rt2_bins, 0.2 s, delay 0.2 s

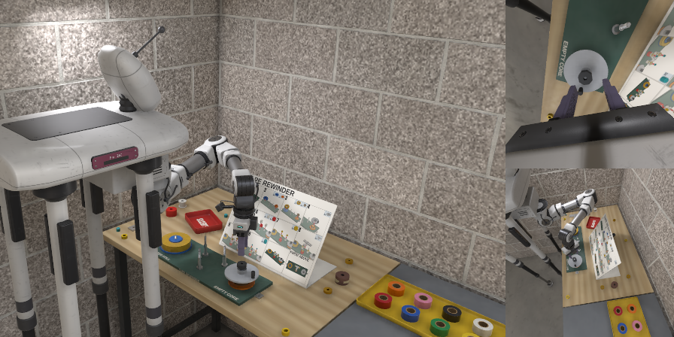R 410 -259 145, 0 -1 -100, 84 54 0, 47. Base. Camera -660 -1250 996, 69 62 -36, 68 -73 3

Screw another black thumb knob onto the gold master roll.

0 140 135 162 128 128 173 126 128 128 128
